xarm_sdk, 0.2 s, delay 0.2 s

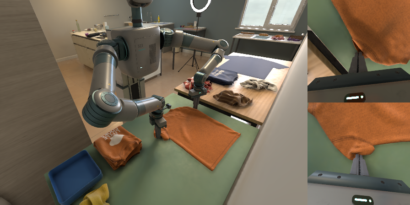R 379 -185 15, 0 0 -100, 95 -30 0, 3. L 399 227 14, 0 0 -100, -42 -91 0, 2. Base. Camera 806 -623 699, -59 57 -57, 71 70 -4
right.set_servo_cartesian([379.4, -184.8, 14.6, 179.8, -0.1, 72.3])
right.set_gripper_position(17)
left.set_servo_cartesian([398.9, 226.9, 14.3, -179.9, -0.1, -24.8])
left.set_gripper_position(16)
base.move(0.0, 0.0, 0.0)

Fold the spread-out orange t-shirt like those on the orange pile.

right.set_servo_cartesian([376.2, -193.5, 24.4, 180.9, -1.5, 67.7])
right.set_gripper_position(6)
left.set_servo_cartesian([394.7, 233.9, 23.5, -181.5, -0.6, -25.5])
left.set_gripper_position(0)
base.move(0.2, 0.0, 0.0)
